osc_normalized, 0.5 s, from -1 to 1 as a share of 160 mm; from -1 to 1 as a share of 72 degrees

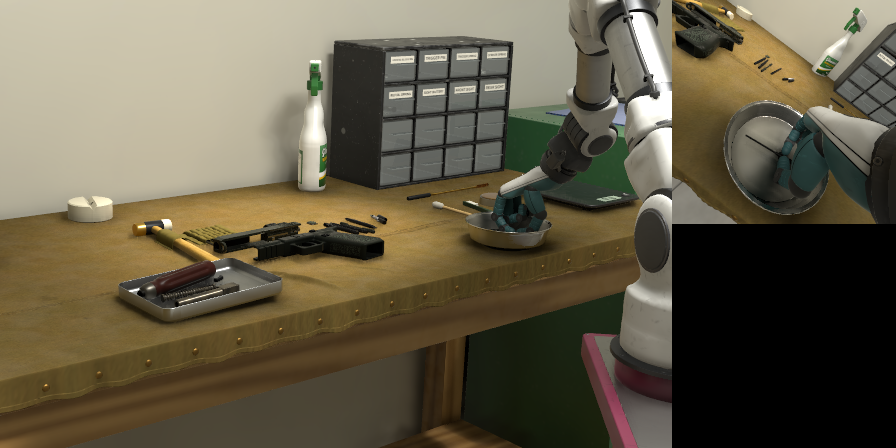R 433 -707 10, 3 5 -100, 79 -61 0, 0, tips 18 35 106, 19 54 108, 6 44 64, -10 42 57. Camera 594 1193 501, 8 -97 -25, -100 -9 3

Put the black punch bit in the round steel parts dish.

[0.000, 0.000, 0.000, 0.000, 0.000, 0.000, 0.84, -0.001, -0.016, 0.000, -0.006, 0.044, -0.001, 0.000, -0.005, 0.059, 0.000, -0.012, 0.054]
